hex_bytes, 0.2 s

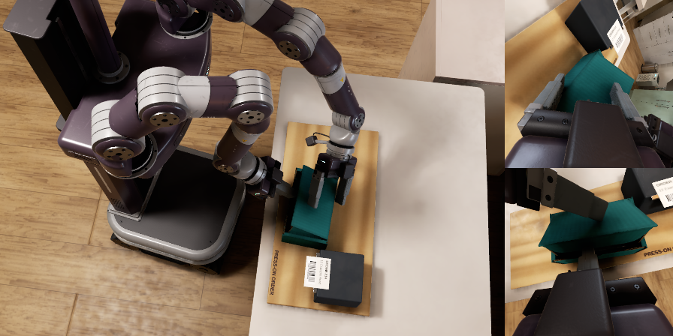R 97 1426 531, 69 71 -15, -21 -1 -98, 0. L 190 1418 507, -19 64 -74, -78 -56 -28, 88. Base. Camera 1521, 0 92 39, 100 0 0

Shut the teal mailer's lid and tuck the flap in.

7CB7FB7FE800800800FFF7B980C8007FA7EE95A111800800800
